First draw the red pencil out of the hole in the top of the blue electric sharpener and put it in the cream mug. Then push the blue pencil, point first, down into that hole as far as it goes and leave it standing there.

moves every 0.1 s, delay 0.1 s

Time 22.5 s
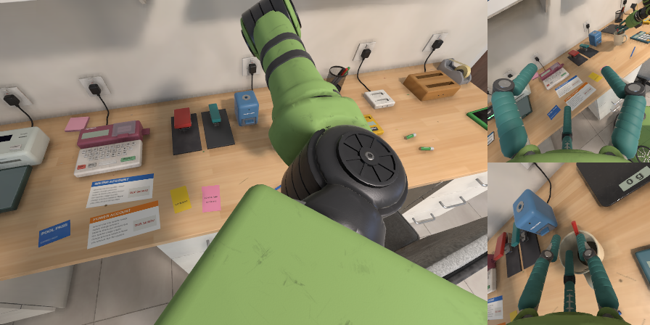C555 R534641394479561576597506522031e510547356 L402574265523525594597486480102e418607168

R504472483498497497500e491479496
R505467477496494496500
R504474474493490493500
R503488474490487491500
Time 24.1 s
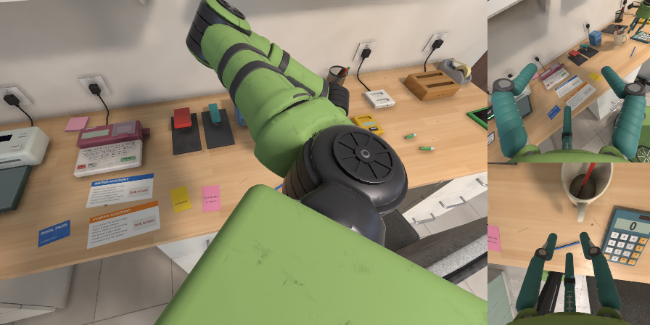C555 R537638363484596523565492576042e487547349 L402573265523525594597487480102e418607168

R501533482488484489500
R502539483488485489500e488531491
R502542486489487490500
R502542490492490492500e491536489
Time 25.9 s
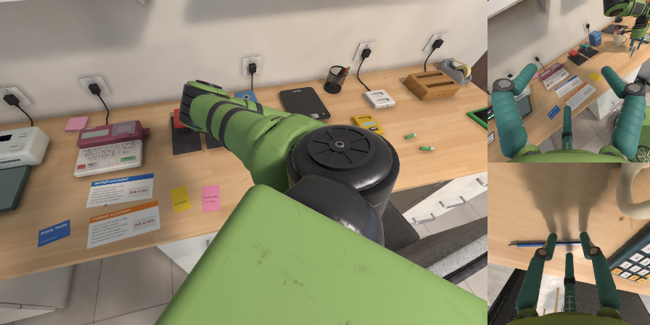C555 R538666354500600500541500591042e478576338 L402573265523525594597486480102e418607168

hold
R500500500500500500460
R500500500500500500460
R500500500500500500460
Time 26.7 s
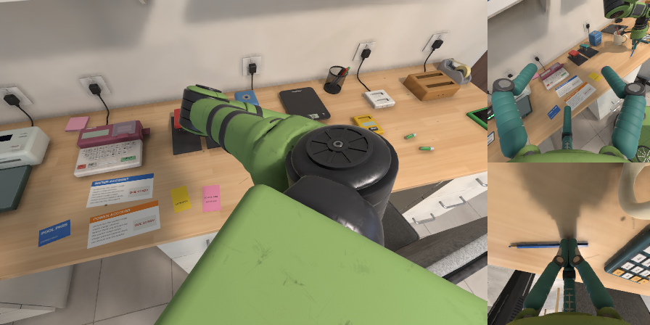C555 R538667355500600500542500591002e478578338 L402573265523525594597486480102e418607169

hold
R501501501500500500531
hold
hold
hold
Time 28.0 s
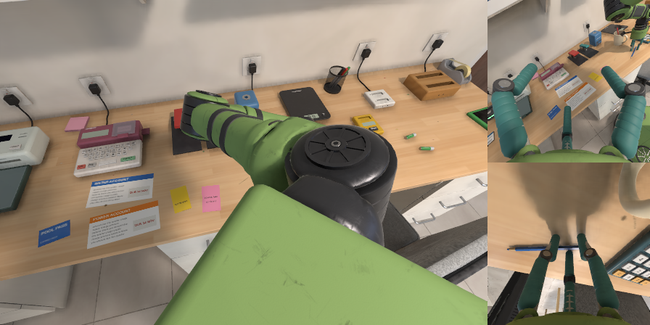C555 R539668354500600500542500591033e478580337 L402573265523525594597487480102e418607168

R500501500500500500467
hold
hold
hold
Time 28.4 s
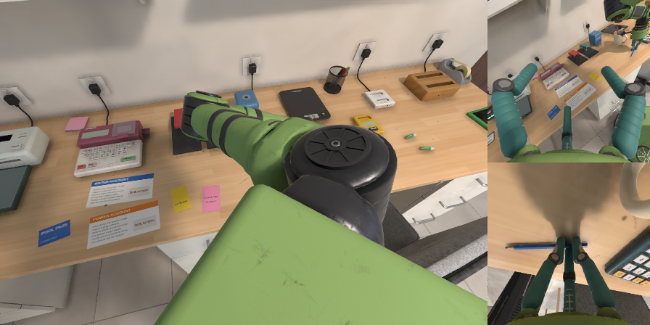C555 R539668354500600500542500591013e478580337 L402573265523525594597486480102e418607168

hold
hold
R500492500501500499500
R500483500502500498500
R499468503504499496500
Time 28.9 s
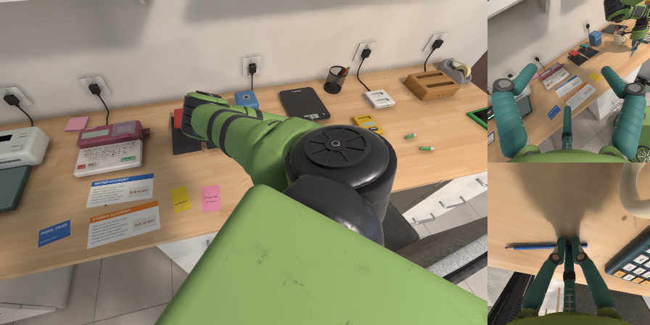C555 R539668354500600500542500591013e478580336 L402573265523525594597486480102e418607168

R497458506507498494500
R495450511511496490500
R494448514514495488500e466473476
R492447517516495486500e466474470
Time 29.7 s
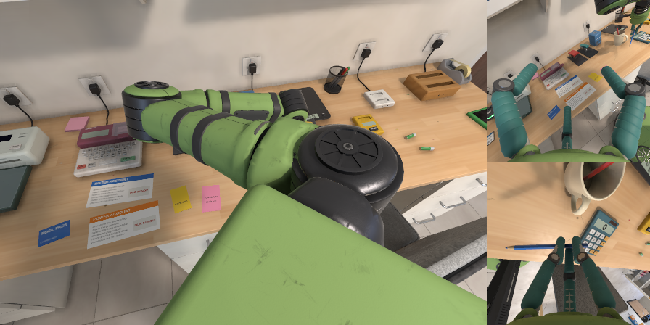C555 R535636362523593528531466589015e459565322 L402573265523525594597487480102e418607168

R482462534517495485500e481492462
R480467539517494485500
R477470543517494485500
R475474546517495485500
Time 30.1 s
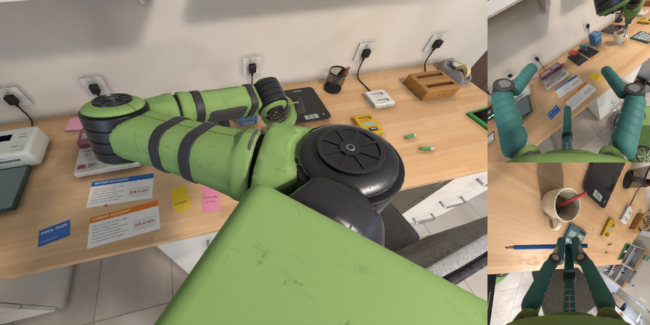C555 R529622374536580547517444581012e452562309 L402573265523525594597486480102e418607168

R473476548517495485500e495506481
R473479548517495485500e498508488
R474480548517494485500e500508495
R474484547517494485500e502510500
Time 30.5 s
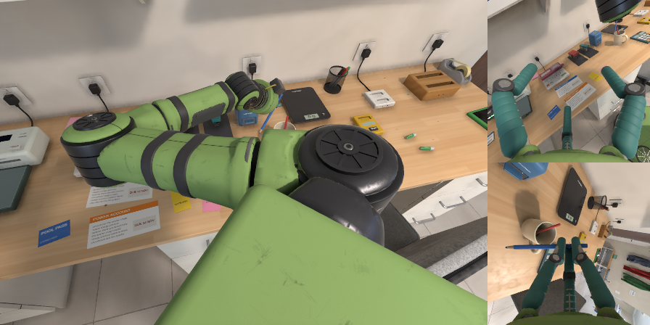C555 R521613390546562564501428569012e450564302 L402573265523525594597486480102e418607168

R474487546517494485500
R474492545517494485500
R475495544517494486500
R475499543517494486500
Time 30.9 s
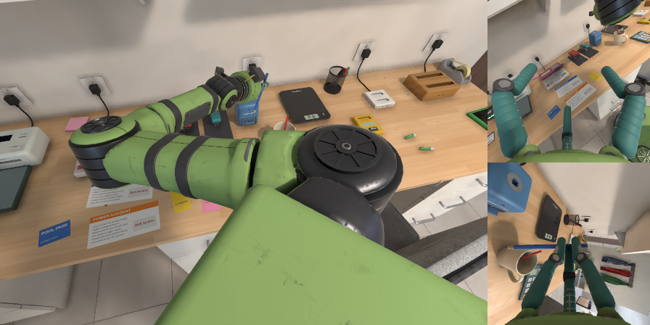C555 R511608407550538578482417552012e451566303 L402574264523525594597487480102e418607168

R476502542516495486500
R478504537515495487500e516518527
R482505532513496488500e517523523
R487506523510496491500
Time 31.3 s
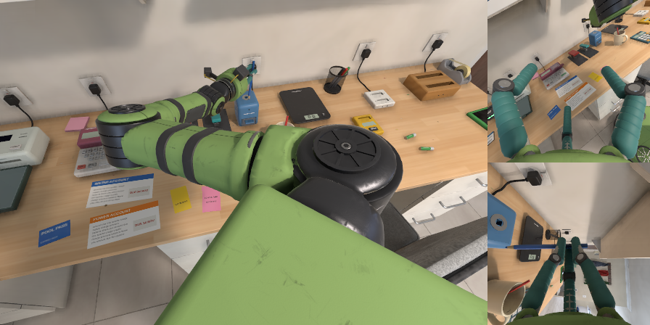C555 R503608421549513586465413533012e455569313 L402574264523525594597486480102e418607168

R492504516507498494500
R496503509
R499501504501500498500
hold
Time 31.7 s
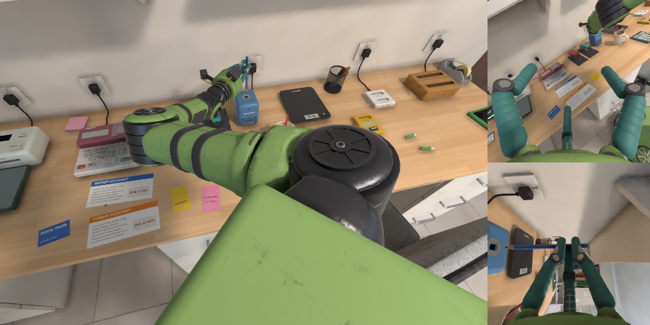C555 R499609428547500588456413523012e459574318 L402573264523525594597487480102e418607168

hold
hold
R500505500
R500510500
R500514500500499500500
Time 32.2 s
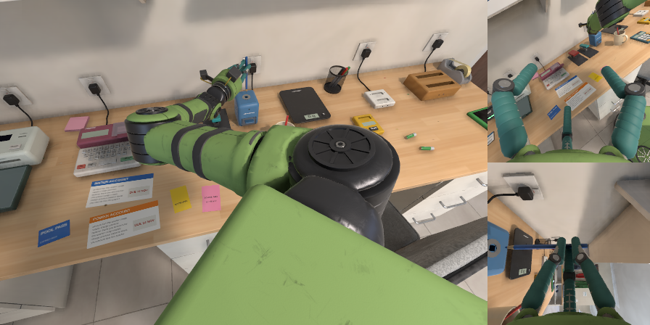C555 R499609428547500588455414524012e460575318 L402573265523525594597487480102e418607168

R500514500
R500513500
R500511500
R500512500
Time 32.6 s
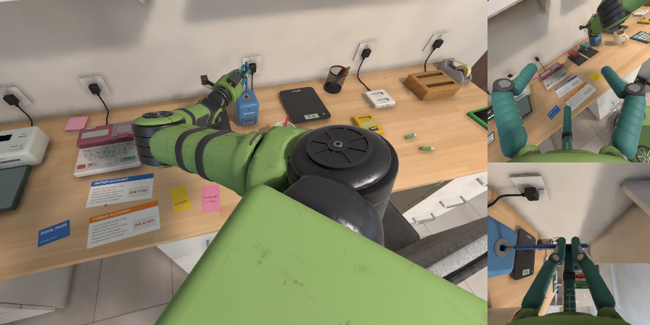C555 R499614428546500589455414523012e461578319 L402573264523525594597486480102e418607168

R500512500
R500513500
R500513500
R500515500
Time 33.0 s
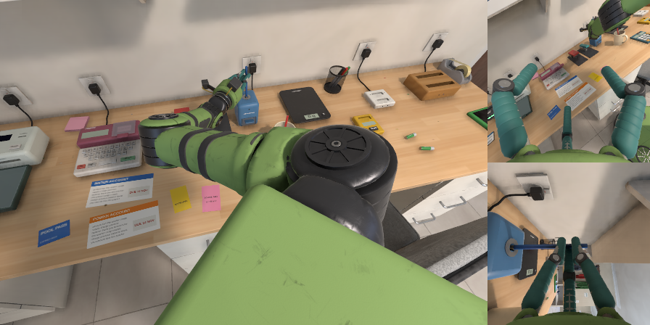C555 R499618428546500589455414523012e463580320 L402573264523525594597486480102e418607168

R500515500
R500513500
R500510500
R500508500
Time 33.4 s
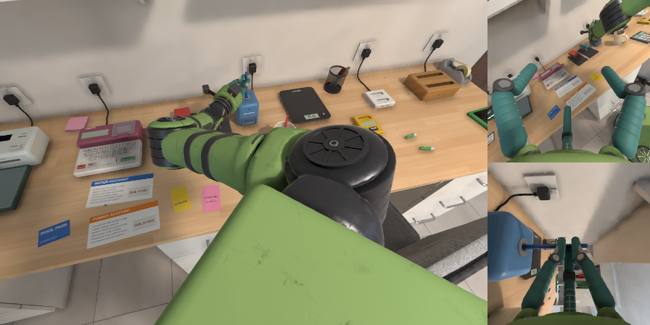C555 R499623428546500589455414523012e465583321 L402573264523525594597486480102e418607168

R500507500
hold
hold
hold
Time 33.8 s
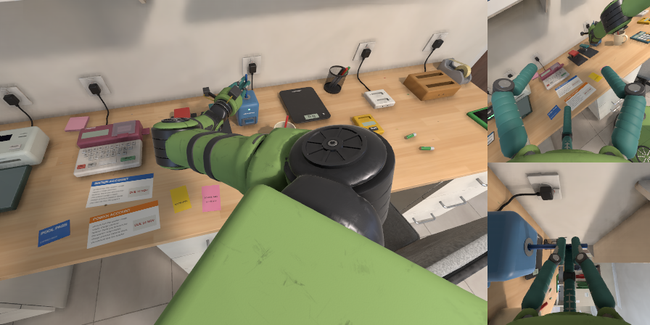C555 R499625429546499589455414523012e466584322 L402573265523525594597487480102e418607169

R500503500499500501500
hold
hold
R499503500499500500531
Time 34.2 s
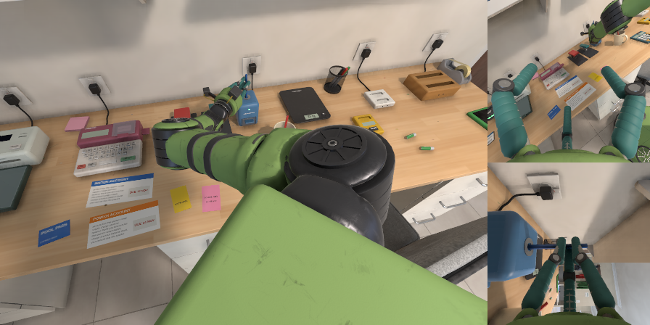C555 R499625429547499589455413523012e466584322 L402573265523525594597487480102e418607169

hold
hold
hold
R500499499500500501506
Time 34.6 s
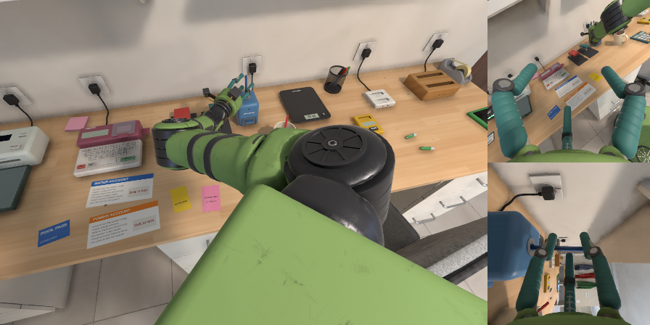C555 R499626428546500589455414523043e466584322 L402573264523525594597486480102e418607168

R497498493
R492496486499500501511
R486490476496500502500
R484484471491500504508
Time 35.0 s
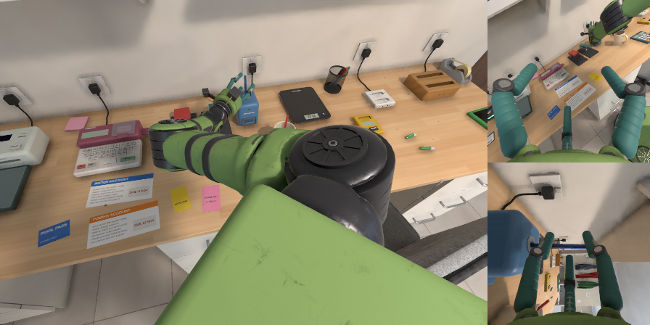C555 R498625426546501589456413524059e464583320 L402573264523525594597487480102e418607168

R485479471486500507500
R488477475482501509507
R490477479480501511500
R491478481479501511506
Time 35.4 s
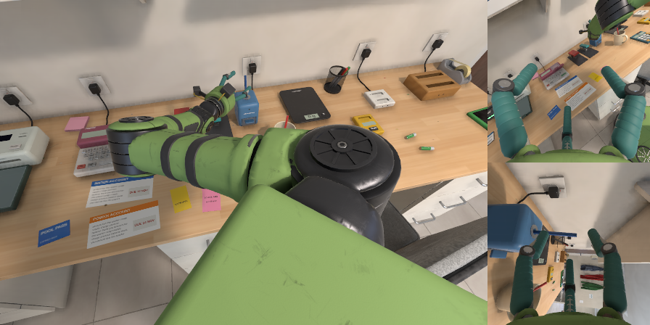C555 R493619417546516588462415536074e454570310 L402573265523525594597486480102e418607169

R492480482481501510500
R492482484483500509500
R494487488487500507500
R495491492490500505500
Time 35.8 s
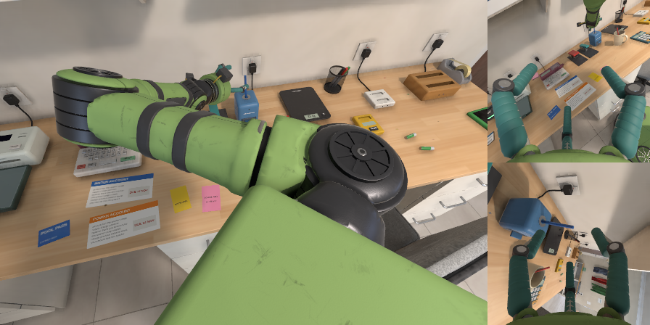C555 R489612410542541581472421555080e451548309 L402573265523525594597486480102e418607168

R498496496
hold
hold
hold
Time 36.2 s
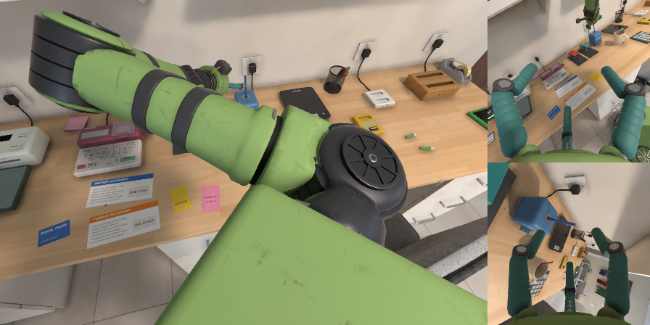C555 R488609408540550577476425562080e453537311 L402573264523525594597486480102e418607168

hold
hold
hold
hold
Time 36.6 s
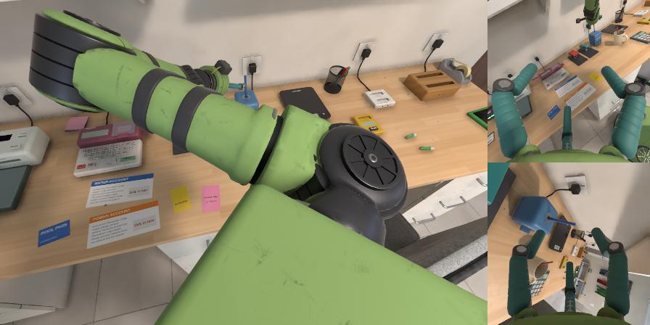C555 R488609408540550577476425562080e454537311 L402573265523525594597486480102e418607168

hold
hold
hold
hold
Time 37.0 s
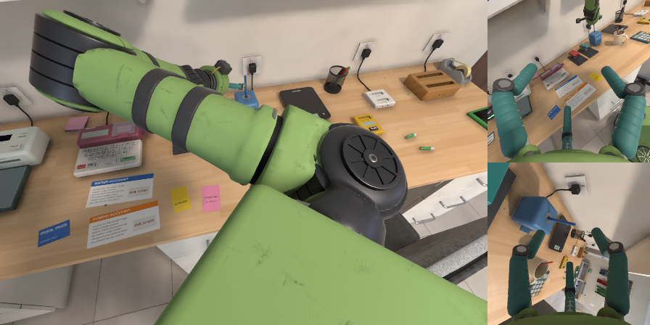C555 R488609408540550577476425562080e454537311 L402573265523525594597486480102e418607168

done
